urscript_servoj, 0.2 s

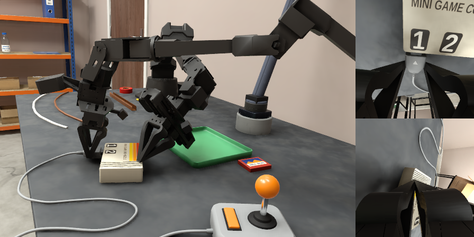R joints 71 61 39 -49 60 167, 404 119 38, 75 17 -64, 63 12 77, 0. L joints 50 55 40 -6 74 31, 474 14 22, 19 -7 -98, 33 94 0, 29. Camera 597 569 259, -49 -82 -28, -86 50 5
servoj([1.2385, 1.0675, 0.6748, -0.8555, 1.0400, 2.9204]) # right
rq_move(255) # right
servoj([0.8674, 0.9631, 0.7039, -0.1036, 1.2943, 0.5461]) # left
rq_move(143) # left

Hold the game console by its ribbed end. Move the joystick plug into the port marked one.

servoj([1.2389, 1.0676, 0.6737, -0.8537, 1.0425, 2.9181]) # right
servoj([0.8680, 0.9551, 0.7175, -0.1035, 1.2821, 0.5075]) # left
rq_move(182) # left
